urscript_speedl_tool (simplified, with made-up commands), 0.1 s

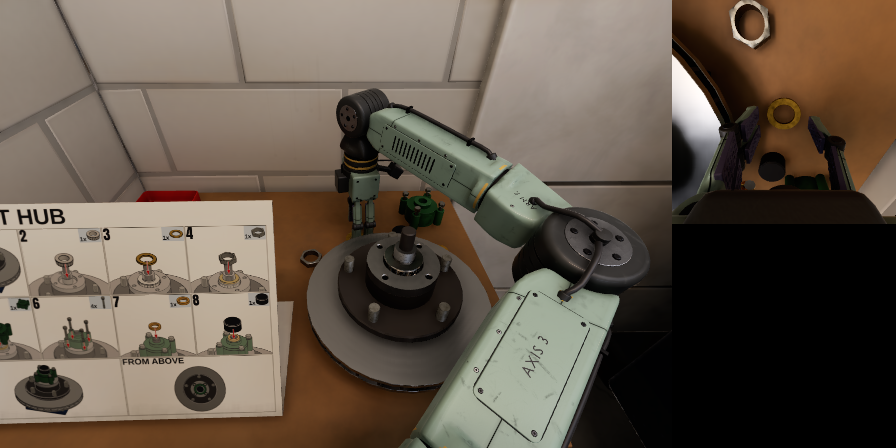R 47 442 521, 0 100 0, -22 0 97, 63. Base. Camera 489, 0 65 76, 100 0 0

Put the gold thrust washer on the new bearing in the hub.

speedl(in_tool([0.005, 0.001, 0.008, 0.04, 0.01, -0.10]), a=5)
rq_move(122)
set_base([0.000, 0.000, 0.00])
